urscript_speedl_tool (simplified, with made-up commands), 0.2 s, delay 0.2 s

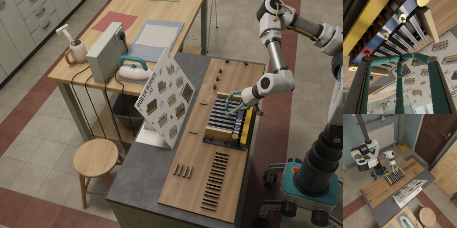R 186 1081 979, -50 81 30, -86 -51 -4, 10, tips 0 -8 198, 12 6 198, -12 5 199. Base. Camera 1202, -6 74 67, 100 7 0

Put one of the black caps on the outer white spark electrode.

speedl(in_tool([0.102, -0.067, -0.049, -0.11, 0.19, 0.36]), a=5)
rq_move(255)
set_thumb([0.000, 0.000, 0.000])
set_index([0.000, 0.000, 0.000])
set_middle([-0.005, 0.004, 0.004])
set_base([0.000, 0.000, 0.00])
